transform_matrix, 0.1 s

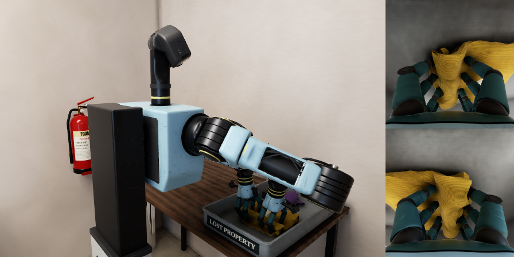R 405 -195 25, 9 15 -99, -100 -1 -9, 44, tips 18 -32 131, 19 28 131, -19 30 132, -19 -30 132. L 403 -98 25, 9 -14 -99, 100 0 9, 45, tips 18 34 132, 19 -28 131, -19 -31 132, -19 31 132. Base. Camera -401 -703 562, 63 76 -18, 77 -64 0
right matrix: 0.019 -0.996 0.092 0.405 -0.989 -0.006 0.145 -0.195 -0.144 -0.094 -0.985 0.025; gripper: 0.044; thumb: 0.018 -0.032 0.131; index: 0.019 0.028 0.131; middle: -0.019 0.030 0.132; ring: -0.019 -0.030 0.132
left matrix: 0.008 0.996 0.085 0.403 0.990 0.004 -0.138 -0.098 -0.138 0.086 -0.987 0.025; gripper: 0.045; thumb: 0.018 0.034 0.132; index: 0.019 -0.028 0.131; middle: -0.019 -0.031 0.132; ring: -0.019 0.031 0.132
base: 0.000 0.000 0.000

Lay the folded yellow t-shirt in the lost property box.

right matrix: 0.018 -0.996 0.083 0.407 -0.989 -0.006 0.148 -0.195 -0.147 -0.085 -0.986 0.022; gripper: 0.082; thumb: 0.018 -0.050 0.130; index: 0.019 0.051 0.131; middle: -0.019 0.047 0.131; ring: -0.019 -0.050 0.131
left matrix: 0.007 0.997 0.083 0.407 0.990 0.005 -0.139 -0.098 -0.139 0.083 -0.987 0.022; gripper: 0.081; thumb: 0.018 0.050 0.131; index: 0.019 -0.051 0.131; middle: -0.019 -0.047 0.131; ring: -0.019 0.049 0.131
